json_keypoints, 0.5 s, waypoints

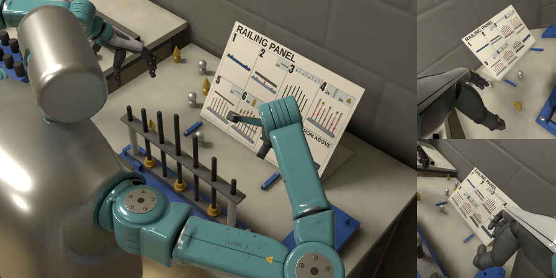R 455 -241 262, -6 16 -98, 96 30 -1, 27, tips 16 18 106, 16 76 108, 6 44 74. L 474 229 176, -10 -22 -97, -94 33 2, 84, tips 15 4 124, 24 -94 127, 7 -97 125. Base. Camera -215 -690 1117, 50 47 -73, 68 -73 0
{"right": {"points": [462.8, -260.3, 380.1, 432.6, -247.9, 262.2, 477.7, -233.9, 261.6], "thumb": [16.3, 17.6, 106.3], "index": [16.1, 76.1, 108.0], "middle": [6.3, 43.7, 74.0]}, "left": {"points": [485.9, 255.8, 292.8, 425.1, 246.7, 177.3, 523.5, 211.8, 175.4], "thumb": [15.3, 4.0, 124.3], "index": [23.8, -94.2, 126.9], "middle": [6.7, -96.6, 125.4]}, "base": [0.0, 0.0, 0.000]}

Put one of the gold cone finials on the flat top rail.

{"right": {"points": [462.8, -260.4, 380.2, 432.5, -248.0, 262.4, 477.8, -234.0, 261.7], "thumb": [16.2, 17.5, 106.3], "index": [17.0, 76.6, 107.9], "middle": [6.3, 43.7, 74.2]}, "left": {"points": [545.7, 215.9, 306.7, 508.3, 216.7, 188.7, 559.9, 183.6, 188.0], "thumb": [15.3, -20.1, 124.3], "index": [23.6, -75.7, 125.4], "middle": [6.7, -73.4, 125.5]}, "base": [-0.5, -0.1, 0.000]}
